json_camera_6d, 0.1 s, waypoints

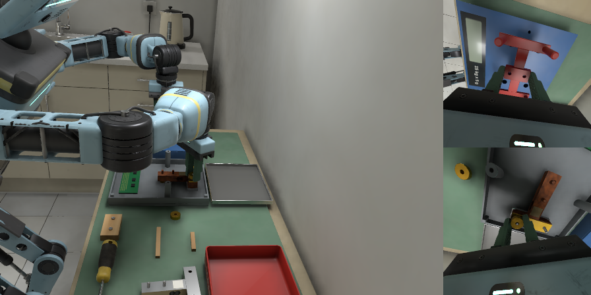R -80 74 1037, -10 89 44, -62 -40 67, 25. L -192 -106 1271, -9 90 44, 99 2 15, 50. Base. Camera 1393, 9 -90 -43
{"right": {"position": [-0.080, 0.074, 1.037], "rotation": [-0.775, 0.208, -0.597, -0.624, -0.399, 0.672], "gripper": 0.025}, "left": {"position": [-0.192, -0.106, 1.271], "rotation": [-0.123, -0.443, 0.888, 0.988, 0.025, 0.149], "gripper": 0.050}, "base": [0.000, 0.000, 0.000]}

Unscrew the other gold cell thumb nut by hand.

{"right": {"position": [-0.079, 0.075, 1.036], "rotation": [-0.767, 0.220, -0.603, -0.634, -0.398, 0.663], "gripper": 0.036}, "left": {"position": [-0.192, -0.106, 1.271], "rotation": [-0.126, -0.435, 0.892, 0.988, 0.022, 0.150], "gripper": 0.040}, "base": [0.000, -0.001, 0.000]}
